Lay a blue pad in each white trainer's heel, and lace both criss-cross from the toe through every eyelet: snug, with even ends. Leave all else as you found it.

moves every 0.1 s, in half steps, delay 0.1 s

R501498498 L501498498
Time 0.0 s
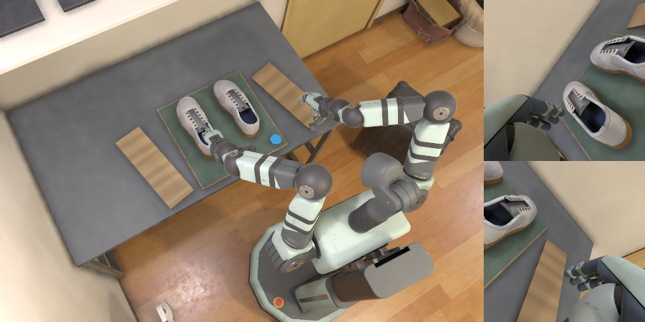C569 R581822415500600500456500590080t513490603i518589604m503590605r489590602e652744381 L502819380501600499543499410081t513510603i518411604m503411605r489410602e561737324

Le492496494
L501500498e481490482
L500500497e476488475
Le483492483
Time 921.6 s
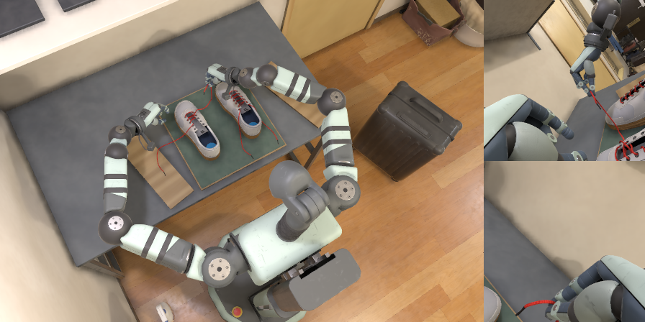C569 R492829444464593498433476571000t511533606i515539604m505537555r492535550e593790408 L458820408542586528464545418009t512476604i513446605m505463562r492466555e435783303

R488524436512494482500e474500497 L517544514497524532500
R487524437511494483500 L517542514499522530500
R488520449509496486500 L514532509498516524500
R494514464506498489500 L509520505500510516500
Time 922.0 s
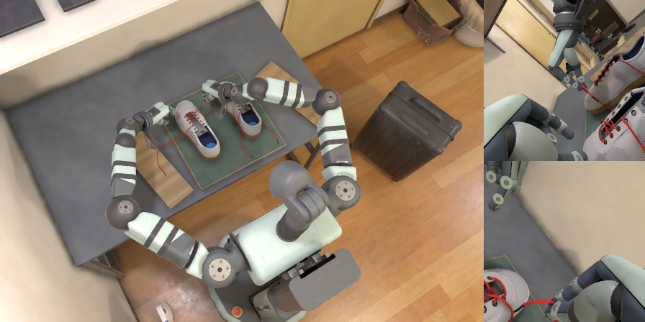C569 R489835431476597505428479566000t511533606i515539604m505537555r492535550e588789407 L461830412527594522443534425009t512476604i513446605m505463562r492466555e439781313

R499506479 L504508501501504508500
hold
hold
hold
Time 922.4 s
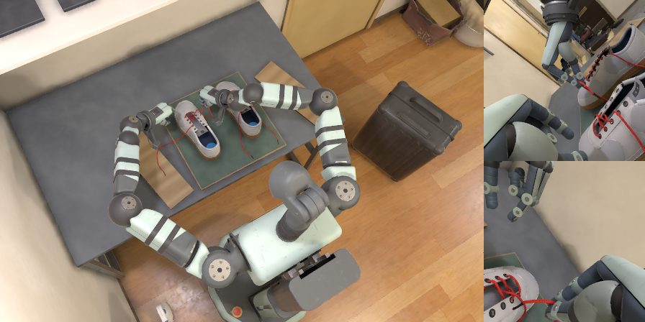C569 R489836428479598506427480565000t511533606i515539604m505537555r492535550e586788407 L461832412522595521439531427009t512476604i513446605m505463562r492466555e441780315

hold
hold
hold
hold
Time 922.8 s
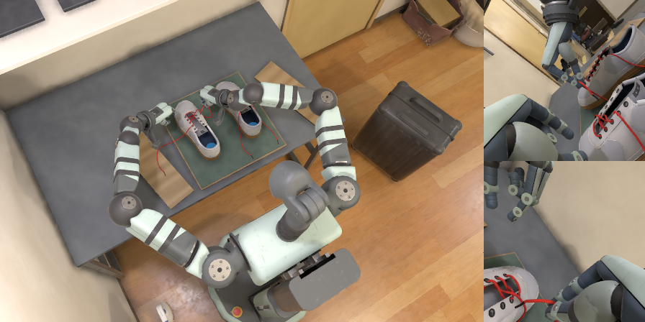C569 R489836428479598506427480565000t511533606i515539604m505537555r492535550e586788407 L461832412522595521439531427009t512476604i513446605m505463562r492466555e441780315

R501500498496500502500
R503502500492500506500
R504502501484500513500
R506504502478500518500
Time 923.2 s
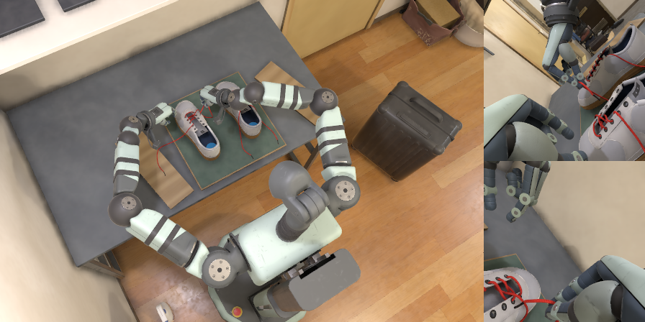C569 R489837428476597503427481566000t511533606i515539604m505537555r492535550e586789407 L461832412523595521439531427009t512476604i513446605m505463562r492466555e441780315

R505506504474500522500
R505508504472500524500
R506508502474500522500
R504508501478500518500
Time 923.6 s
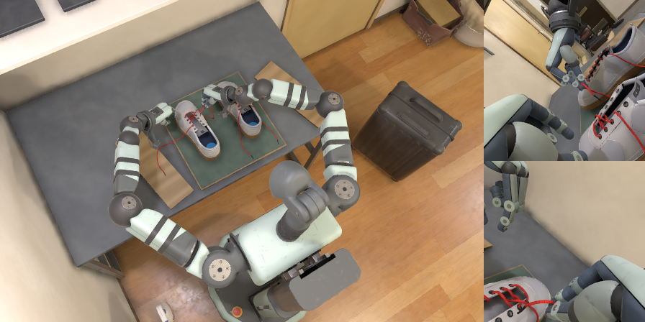C569 R489838429462591485430482569000t511533606i515539604m505537555r492535550e593795408 L461832412523595521439531427009t512476604i513446605m505463562r492466555e441780315

R503512500485500511500
R501512498492498506500
R501508498
hold
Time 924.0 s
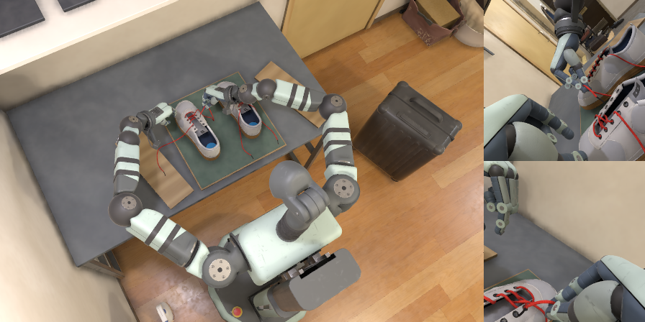C569 R489840429455586476431484571000t511533606i515539604m505537555r492535550e596799408 L461832412522595521439531427009t512476604i513446605m505463562r492466555e441780315

hold
hold
hold
hold
